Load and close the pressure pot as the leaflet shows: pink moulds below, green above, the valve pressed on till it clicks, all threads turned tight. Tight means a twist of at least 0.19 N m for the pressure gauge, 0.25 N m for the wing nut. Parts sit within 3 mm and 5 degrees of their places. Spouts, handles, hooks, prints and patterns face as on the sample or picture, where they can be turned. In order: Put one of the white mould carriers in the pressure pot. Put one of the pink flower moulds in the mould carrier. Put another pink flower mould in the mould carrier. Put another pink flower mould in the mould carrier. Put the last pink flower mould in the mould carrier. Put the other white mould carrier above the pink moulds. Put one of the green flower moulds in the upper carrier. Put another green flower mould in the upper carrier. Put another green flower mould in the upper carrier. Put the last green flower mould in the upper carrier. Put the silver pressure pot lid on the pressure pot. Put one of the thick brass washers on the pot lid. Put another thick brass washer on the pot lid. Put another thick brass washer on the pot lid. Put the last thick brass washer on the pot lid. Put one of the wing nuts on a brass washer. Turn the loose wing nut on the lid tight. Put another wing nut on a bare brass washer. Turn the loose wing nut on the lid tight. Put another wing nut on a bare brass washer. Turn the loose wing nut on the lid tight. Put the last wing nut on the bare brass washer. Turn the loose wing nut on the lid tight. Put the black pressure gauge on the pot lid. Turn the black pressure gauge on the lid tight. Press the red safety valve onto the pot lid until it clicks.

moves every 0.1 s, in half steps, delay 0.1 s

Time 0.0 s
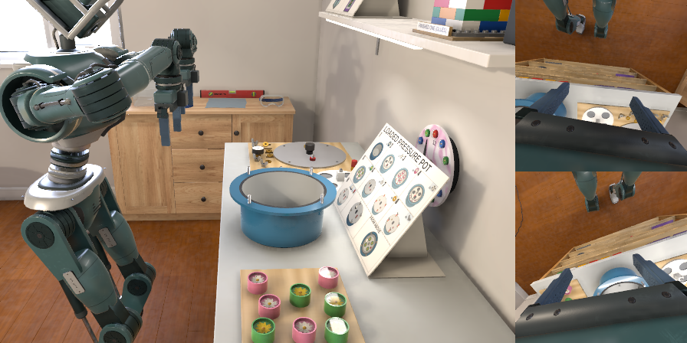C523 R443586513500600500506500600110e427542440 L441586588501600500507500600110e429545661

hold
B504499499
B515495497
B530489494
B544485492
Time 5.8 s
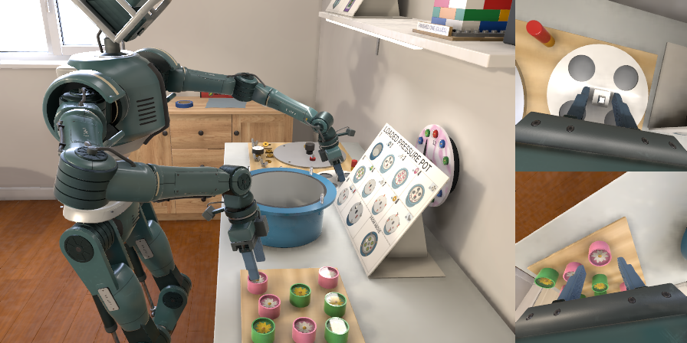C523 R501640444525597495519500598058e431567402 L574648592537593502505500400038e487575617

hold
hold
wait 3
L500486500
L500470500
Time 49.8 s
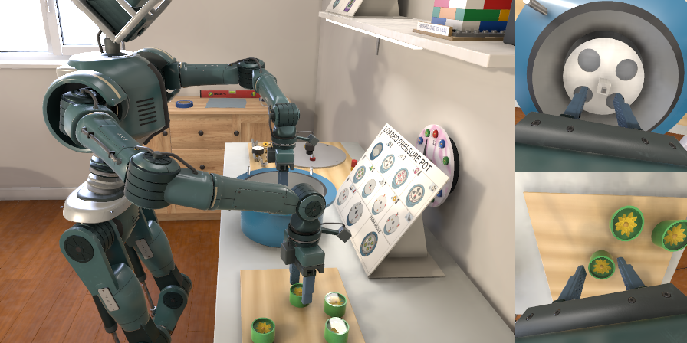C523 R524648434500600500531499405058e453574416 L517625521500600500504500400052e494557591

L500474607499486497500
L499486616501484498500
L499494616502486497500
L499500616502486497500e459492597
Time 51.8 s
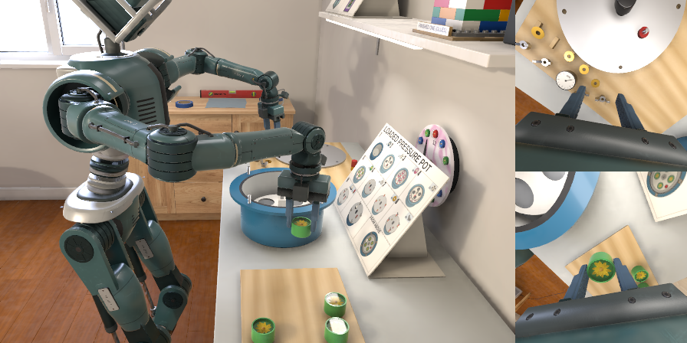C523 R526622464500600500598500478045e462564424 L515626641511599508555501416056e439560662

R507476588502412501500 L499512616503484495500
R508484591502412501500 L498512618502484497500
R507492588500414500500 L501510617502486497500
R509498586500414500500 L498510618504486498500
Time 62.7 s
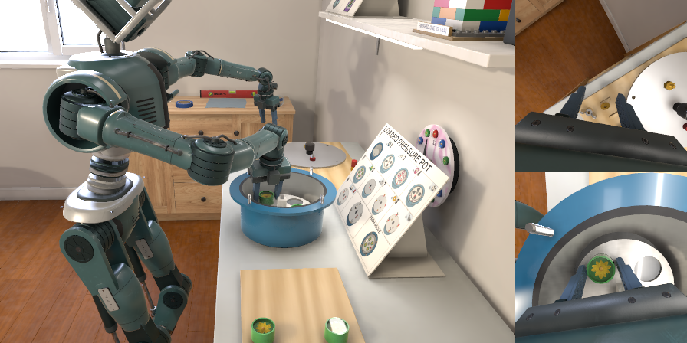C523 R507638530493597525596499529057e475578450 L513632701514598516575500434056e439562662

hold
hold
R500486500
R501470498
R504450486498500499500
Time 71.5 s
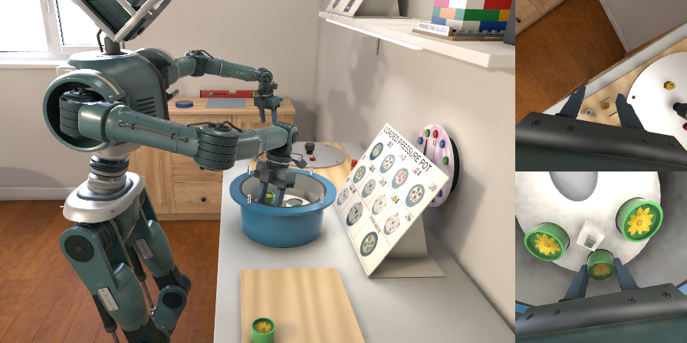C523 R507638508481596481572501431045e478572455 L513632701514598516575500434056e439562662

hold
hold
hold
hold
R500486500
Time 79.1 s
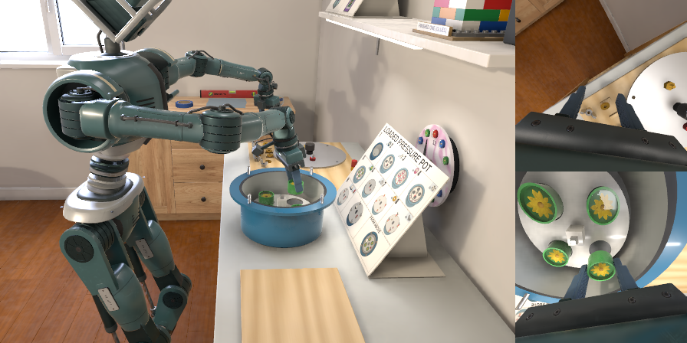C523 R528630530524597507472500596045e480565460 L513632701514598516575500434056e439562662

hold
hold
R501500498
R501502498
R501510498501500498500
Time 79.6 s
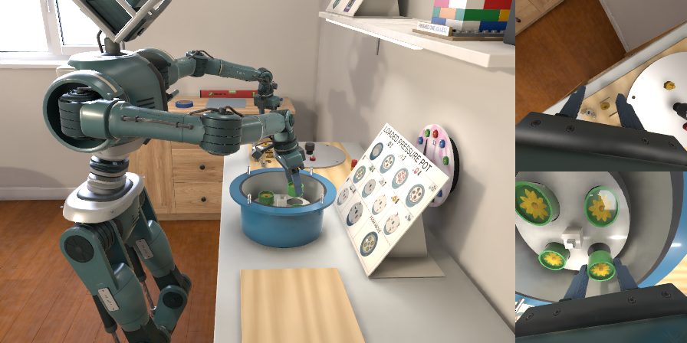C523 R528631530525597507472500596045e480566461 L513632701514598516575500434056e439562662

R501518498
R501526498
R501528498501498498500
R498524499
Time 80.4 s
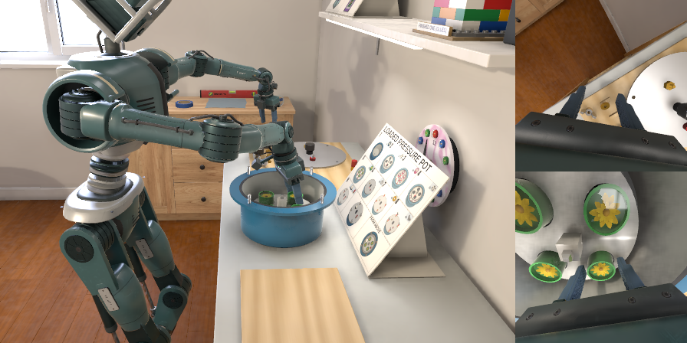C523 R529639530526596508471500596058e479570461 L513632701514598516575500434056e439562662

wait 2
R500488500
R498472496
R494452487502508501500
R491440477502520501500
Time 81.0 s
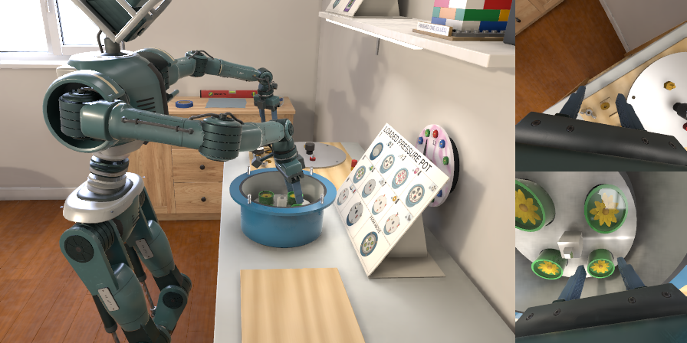C523 R528636530526596508471500596058e479569460 L513632701514598516575500434056e439562662

R489448469501548503500
R487462468501574506500
R484470461503588507500
R482468455503590507500
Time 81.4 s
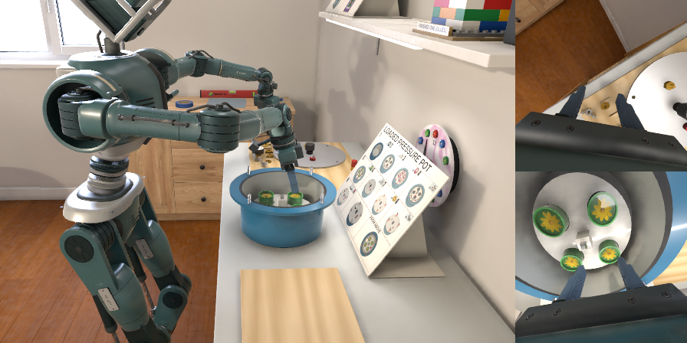C523 R526625524525597501503498600058e479563457 L513632701514598516575500434056e439562662

R479466448503592507500
R477466452503592507500
R477466452501590506500
R477466452502590504500
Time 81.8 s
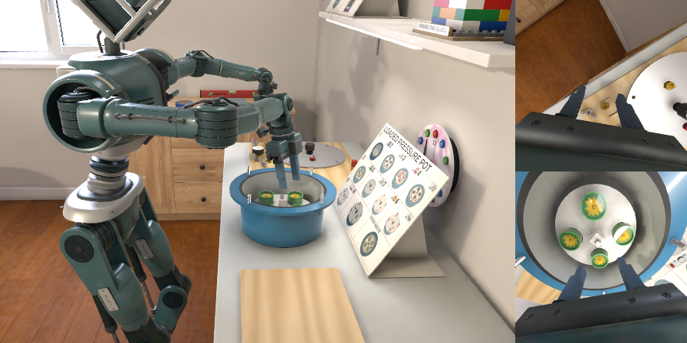C523 R522618514516598489564498576058e478559453 L513632701514598516575500434056e439562662

R477466452505590503500
R477468454506590502500
R478466457506590499500
R478466457506592499500
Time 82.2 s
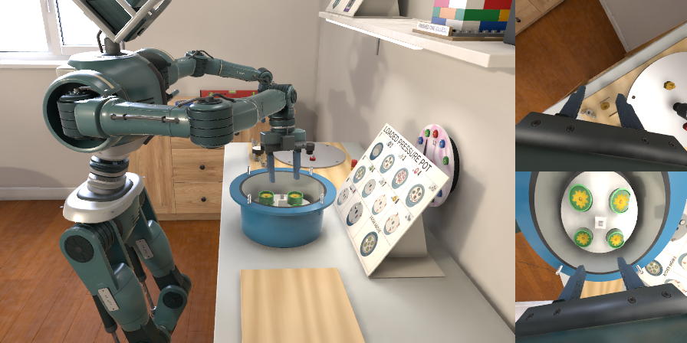C523 R517611504505599485598498521058e476557447 L513632701514598516575500434056e439562662

R478466457507592500500
R479466455507590500500
R479466455506590499500
R478466457506590499500e472484455
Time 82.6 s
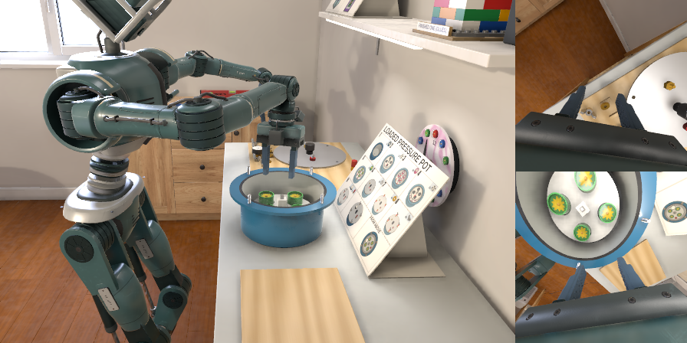C523 R513604494496599490590499456058e472555438 L513632701514598516575500434056e439562662

R479466458504590498500e469480456
R480466456500590496500
R480466456500590493500
R480466456500590493500
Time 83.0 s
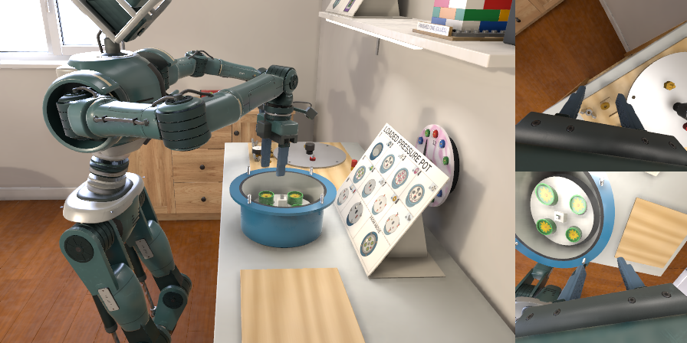C523 R508596485494600496544499410058e465551428 L513632701514598516575500434056e439562662

R483466456502590494500
R483466456500590496500
R484468459500584496500
R485472464500576496500
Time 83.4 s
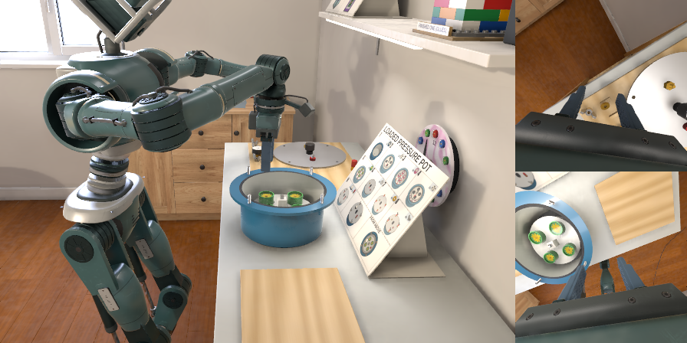C523 R505589476498600500480499402058e457549420 L513632701514598516575500434056e439562662

R489480474499556497500
R494488484499534497500
R498494492500516500500
hold
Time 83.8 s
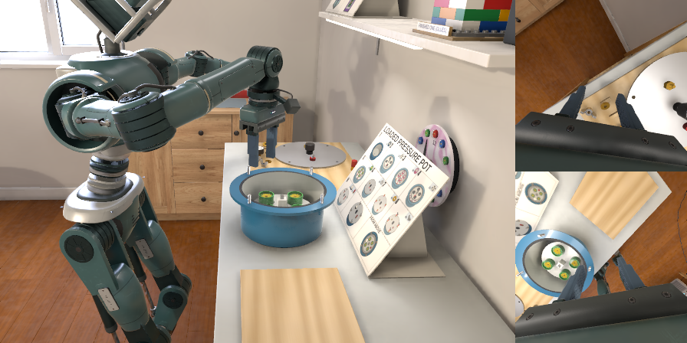C523 R502585470500600500442501419058e452547415 L513632701514598516575500434056e439562662

hold
hold
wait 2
R500502500
hold
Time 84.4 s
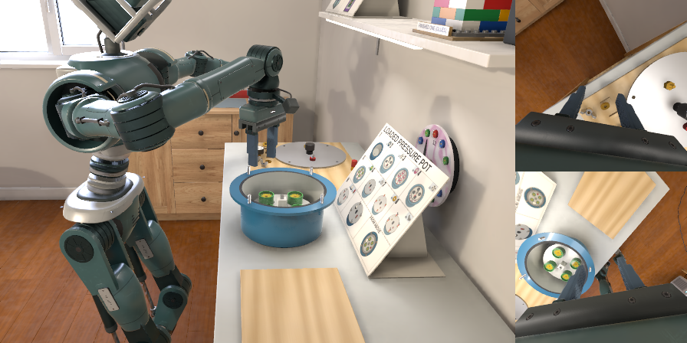C523 R502584469500600501440500420058e452547415 L513632701514598516575500434056e439562662

hold
hold
B500500495
B500498482
R500500500 B501496464
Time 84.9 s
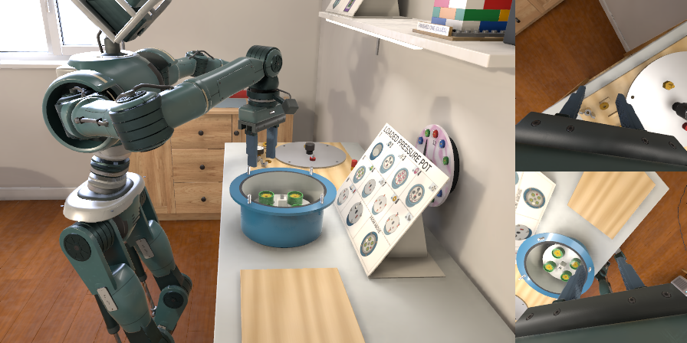C523 R501585468500600501439500421058e452547415 L515632700514598515574500433056e440562662

B501494448
B502494439
B502494439
B501495447
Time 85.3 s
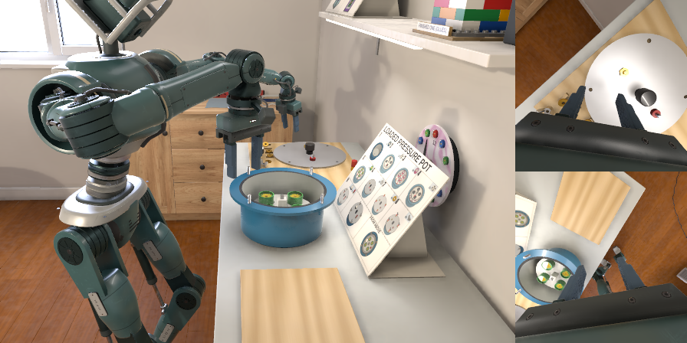C523 R491585450500600501428501431058e435547407 L540632678516598513563500422056e457562653

B501496461
B501498480
hold
hold
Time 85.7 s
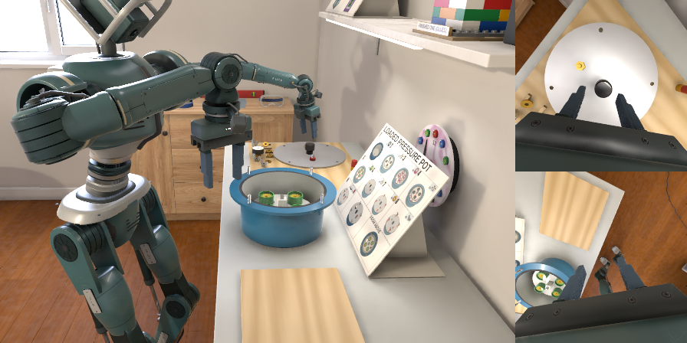C523 R482585440500600501421501438058e420547401 L553632661517598512555500417056e472562643

hold
hold
hold
hold
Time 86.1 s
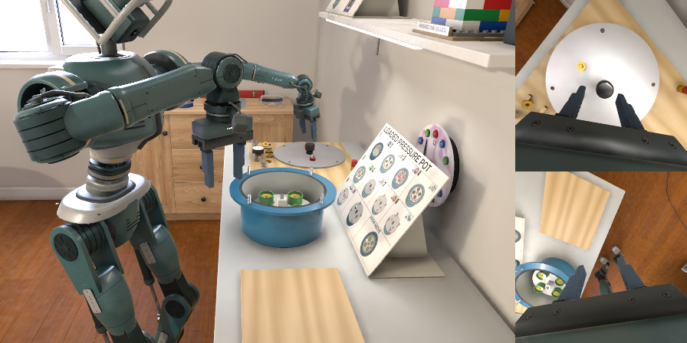C523 R483585441500600501422500438058e421547401 L553632662517598512555500417056e471562643

hold
L502508497
L506518494
L510538492
L510552492500502500500
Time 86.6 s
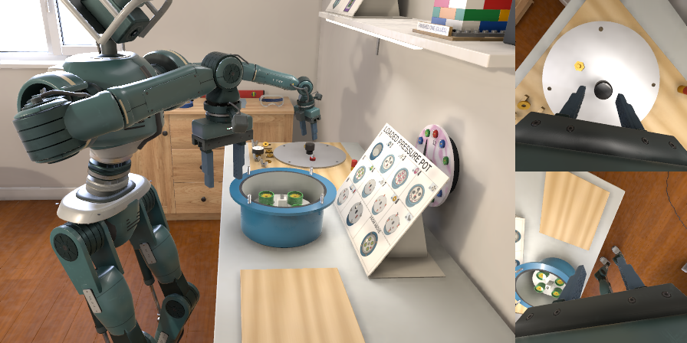C523 R483585441500600501422500438058e421547401 L554634661517598511555500417056e472563643

L506554494
L501546498
L500534500
L500522500
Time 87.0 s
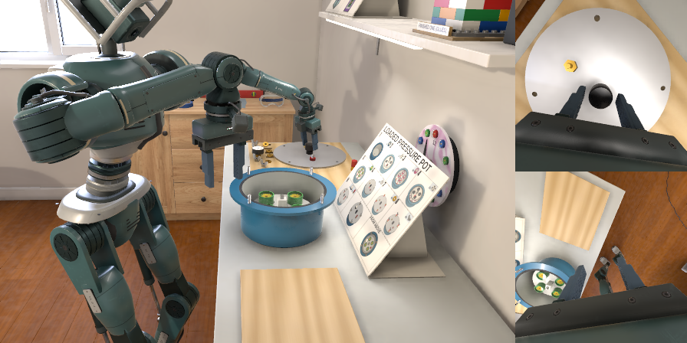C523 R483585441500600501422500438058e421547401 L555645660517598511555500416056e476565640

L500512500
hold
L500500500
L500498500500500500460
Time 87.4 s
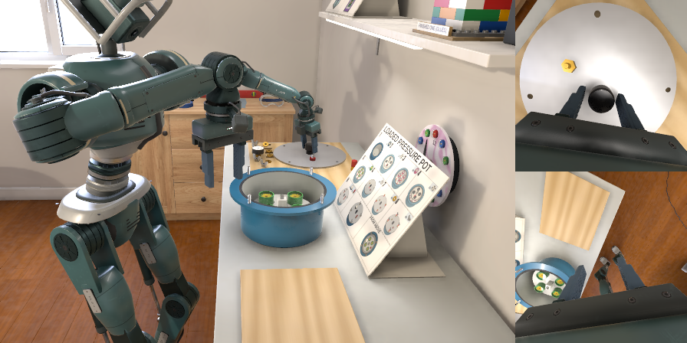C523 R483585441500600501422500438058e421547401 L555647661517598511555500416056e477566639

L500500500500500500460
L500500500500500500460
L500500500500500500460
L500500500500500500490
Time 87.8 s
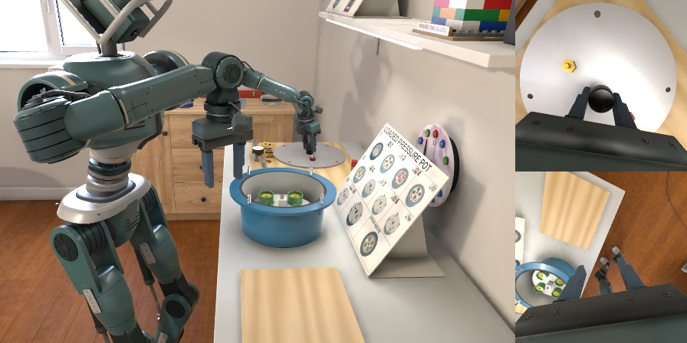C523 R483585441500600501422500438058e421547401 L555647661517598511555500416040e477566639

L500500500500500500490
L500500500500500500490
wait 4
L501486498
L499470494
L497442479
L491420459
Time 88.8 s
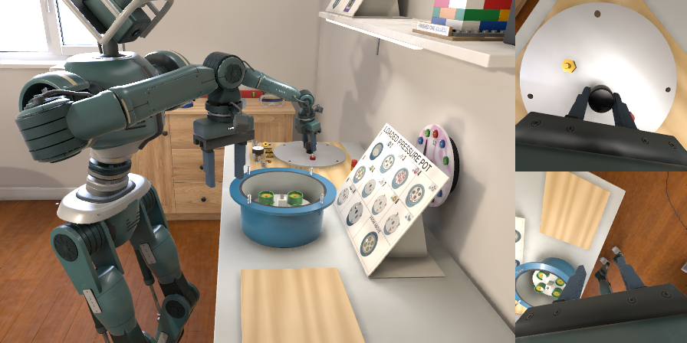C523 R483585441500600500422500438058e421547401 L555645660516598511555501416039e476566639

L484414433
L479432418
L476448408497502498500
L474454407
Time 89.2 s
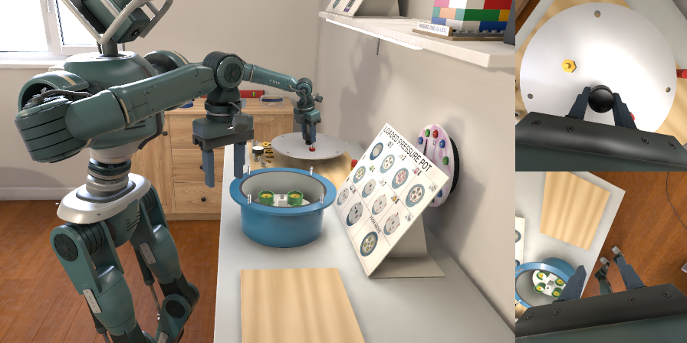C523 R483584441500600501422500438058e421547401 L551632646517598512555501416039e469562644

L475454406
L475454406
L475454406
L475454406
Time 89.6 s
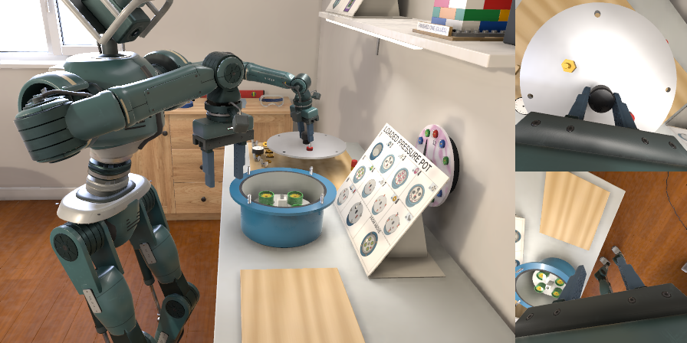C523 R483585441500600501422500438058e421547401 L546624627517598511555500416039e466562646

L476454404
L475454406
L475454406
Re500502500 L474456404e529486481
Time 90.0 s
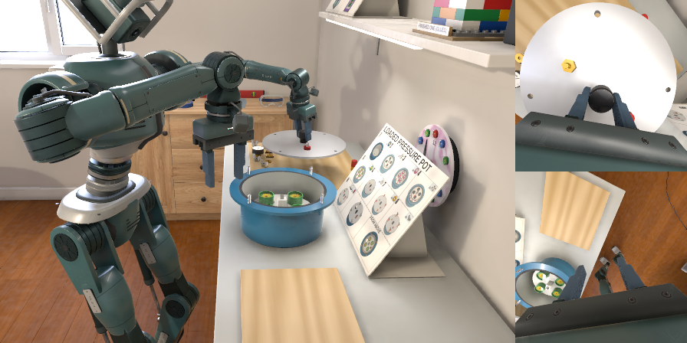C523 R483585441500600501422500438058e421547401 L541617608517598511555500416039e469561644

L474458404500504500500
L474458404
L472464403
L474468404
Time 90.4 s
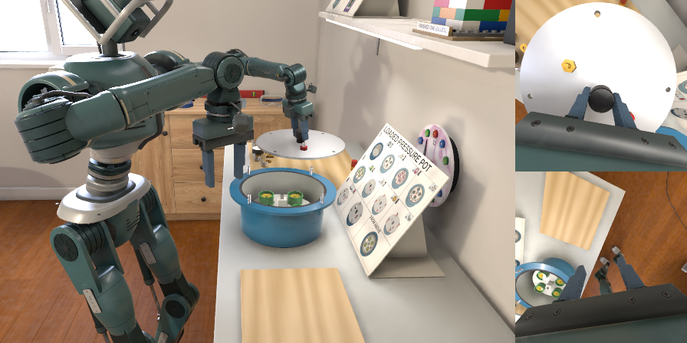C523 R483585441500600501422500438058e421547401 L536610588517598512554501416039e476558640

L472472403498502499500
L472476403e548484452
L472480403e547478445
L472482403
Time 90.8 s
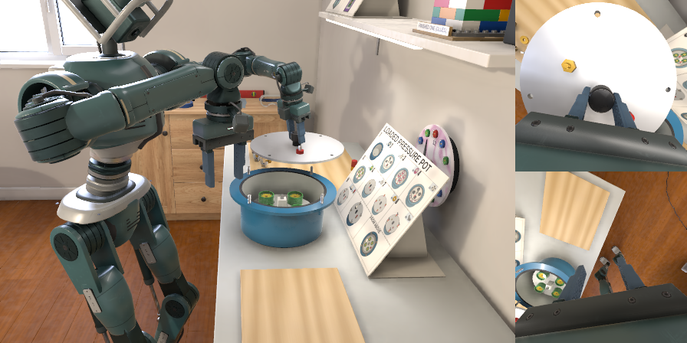C523 R483584441500600501422500438058e421547401 L531606568517598511554500416039e486556631

L472482403
L472482403
L472484403
L472484403501502498500
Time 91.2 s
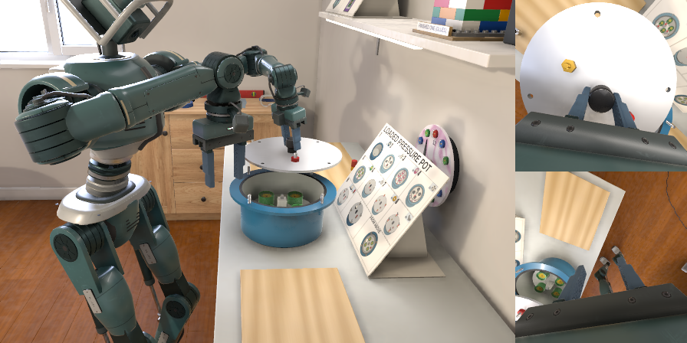C523 R483585441500600501422500438058e421548401 L525604548517598511554500416039e497553617

L472484403
L473484406e528484413
L474484412498502499500e520486420
L478488424e514490430
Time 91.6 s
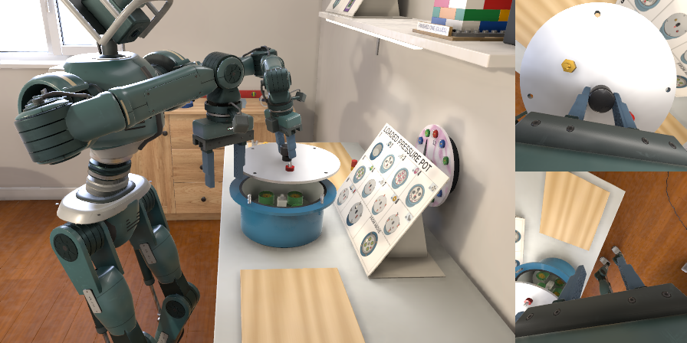C523 R483585441500600501422500438058e421547401 L520603528517598511553501415039e504551598

L485500450e508498451
L492508476e504502476
L496506495e501502491
Le500498500
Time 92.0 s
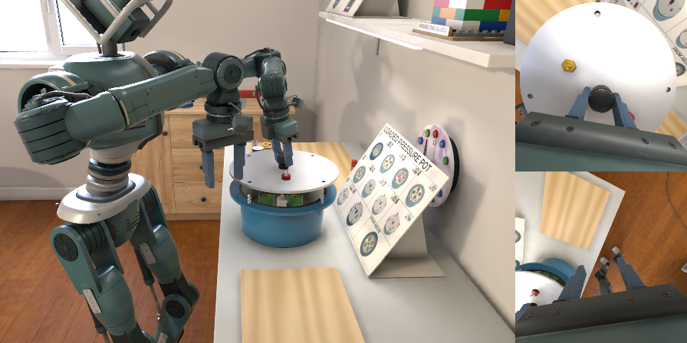C523 R483585441500600501422500438058e421547401 L518605518517598511553500415039e507550587

hold
L498490499
L498494499
L498502499
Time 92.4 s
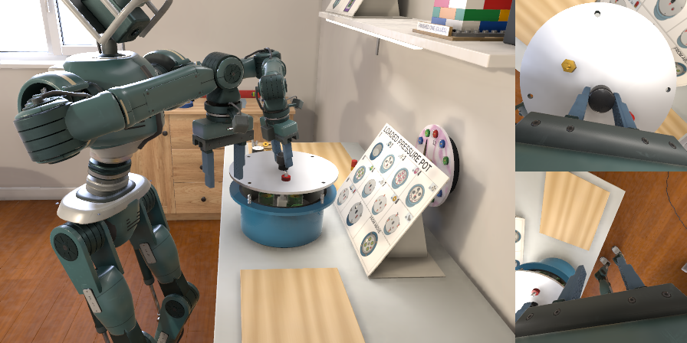C523 R483585441500600501422500438058e421547401 L518605518517598511553500415039e507551587

L499512502501502498500
L499518502
L499518502502500501500
L497514501
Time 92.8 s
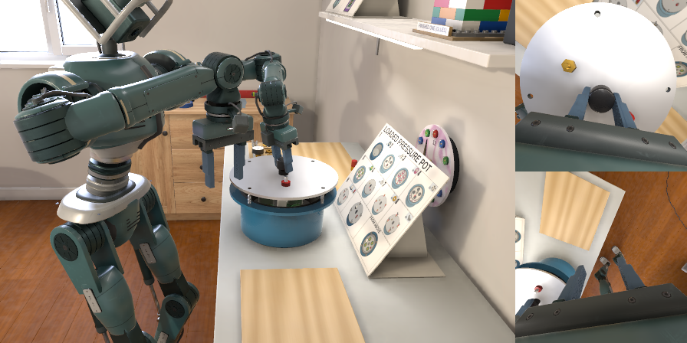C523 R483585441500600501422500438058e421547401 L518610518518598511552500414039e507552587

L498510499
L498510499
L497514501
L497516501
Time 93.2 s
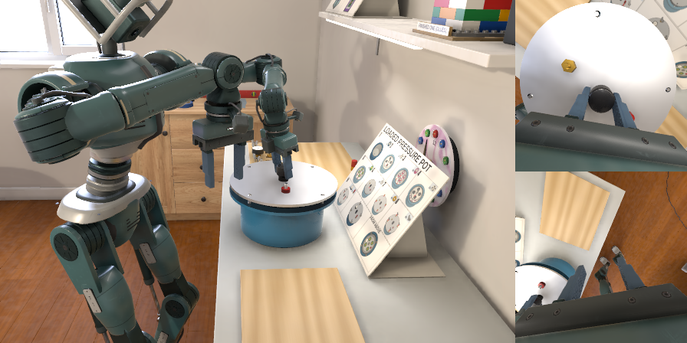C523 R483585441500600501422500438058e421547401 L518614518517598511552501415039e507555587

L497514501
L498504499
hold
hold
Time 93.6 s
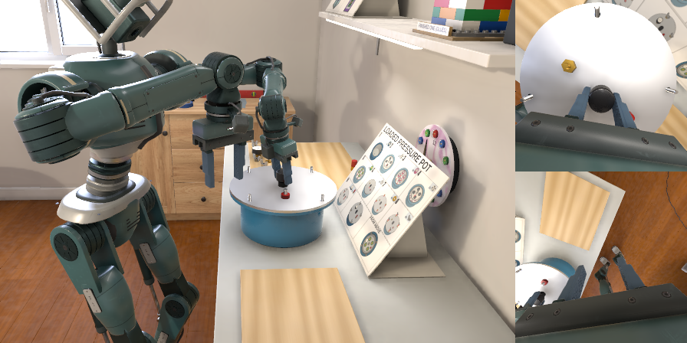C523 R483585441500600501422500438058e421547401 L518618518517598511552501415039e507557587

L498500499500500500517
hold
hold
hold
hold
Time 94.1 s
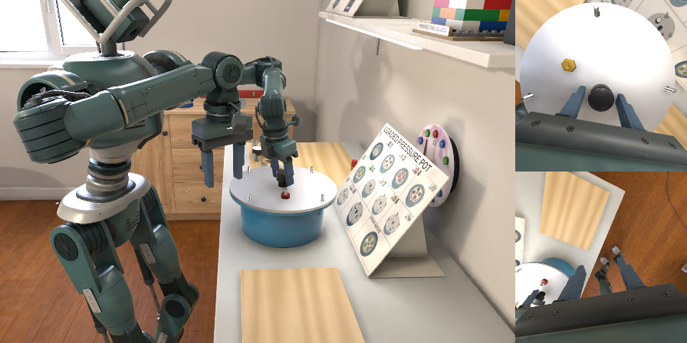C523 R483585441500600501422500438058e421547401 L518618518517598511552500415056e507557587

L499502502
hold
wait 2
L500486500
L500472500
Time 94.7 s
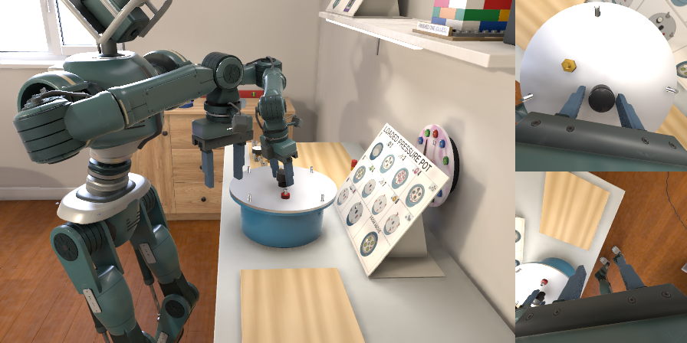C523 R483585441500600501422500438058e421547401 L518618518517598511552501415056e507557587

L501452503
L500442512500500500482e495466511
L500454533499500502500
L497476560
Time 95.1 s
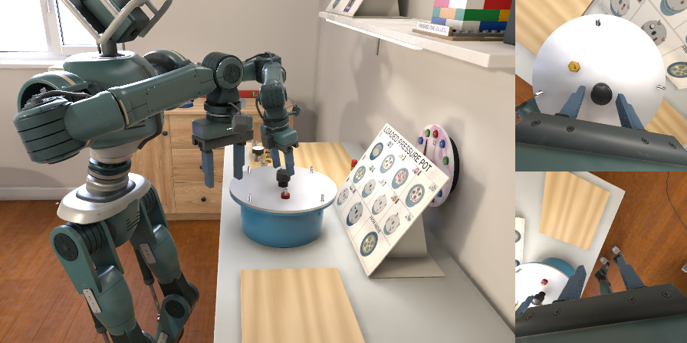C523 R483585441500600501422500438058e421547401 L518609519517598511552500415055e507552588

L497498586498500503500
L497510600497500505500
L495524607497500505500
L495530607498500506500
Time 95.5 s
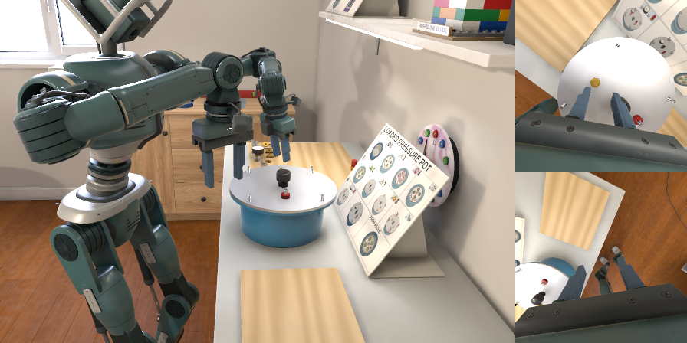C523 R483585441500600501422501438058e421547401 L517607536515598509552500415038e502553605

L495534607498500506500
L497536605497500505500
L497536605498500503500
L497536605498500503500
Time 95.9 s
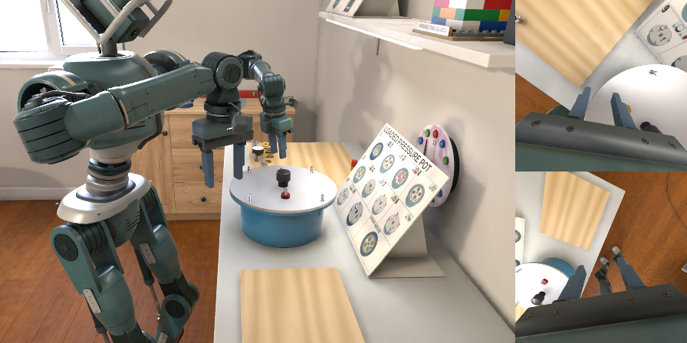C523 R483585441500600501422501438058e421547401 L516614558512599507552500415038e490558627

L495536604498500506500
L495536604498500506500
L497536605498500503500
L497536605498500503500
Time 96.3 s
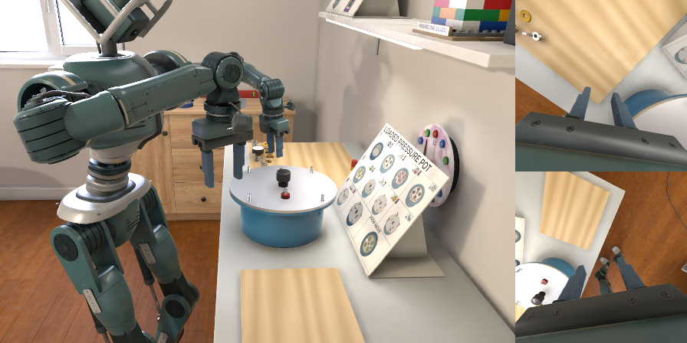C523 R483585441500600501422501438058e421547401 L515622580508600505552500414038e473561642

L495536607497500505500
L497536605
Re500500500 L497536605498498503500e435506523
L497536605500500504500e443506518
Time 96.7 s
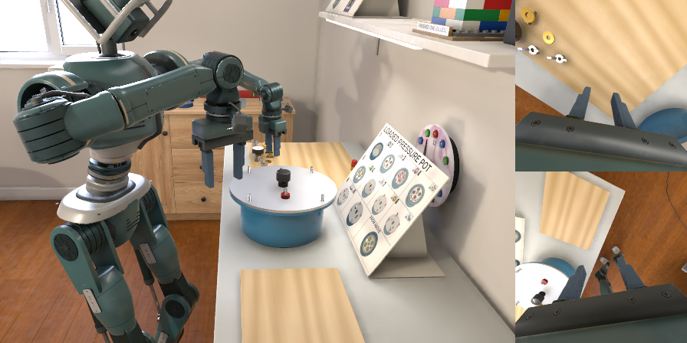C523 R483585441500600501422501438058e421547401 L514630603506600503552500414038e456561650

L497534605497500505500e452504512
L495536604e461500508
L496532598498500503500e472500506
L495528585500500504500e483498504
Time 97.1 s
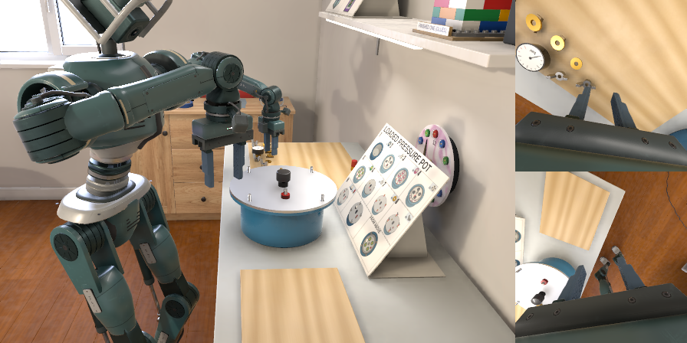C523 R483584441500600501422501438058e421547401 L513638625502600501552499415038e445562653

L498520563e490502501
L498514539
L500506519500500500500
hold
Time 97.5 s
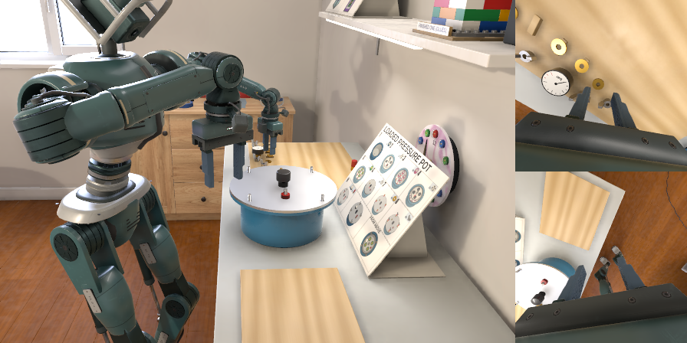C523 R483585441500600501422500438058e421547401 L512642639500600500552500415038e442562654

hold
hold
L500510500
L498522499
L497534501
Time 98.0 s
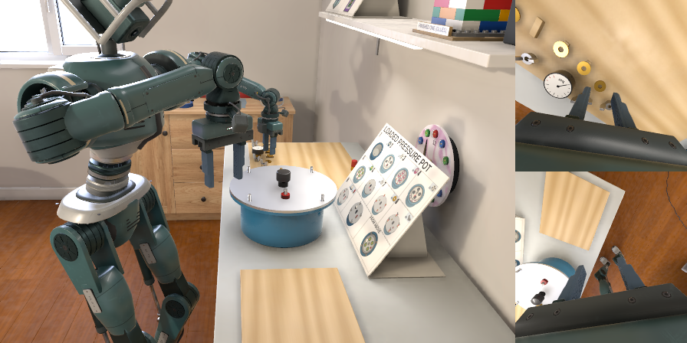C523 R483585441500600501422500438058e421547401 L512643640500600500552500415038e443562654

L497542501
L497538501
L500524500
L500512500
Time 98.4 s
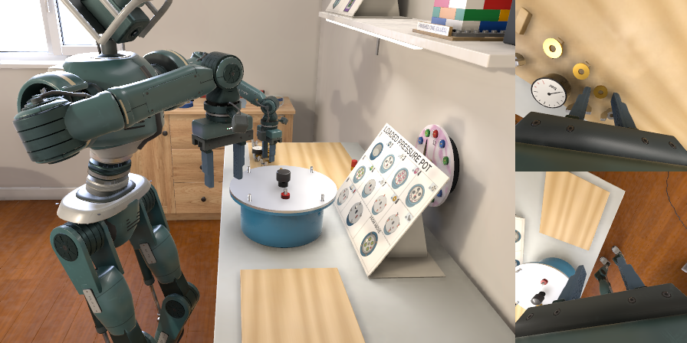C523 R483585441500600501422500438058e421547401 L511651639500600500552500415038e446562653

L500504500
hold
L500500500500500500462
hold
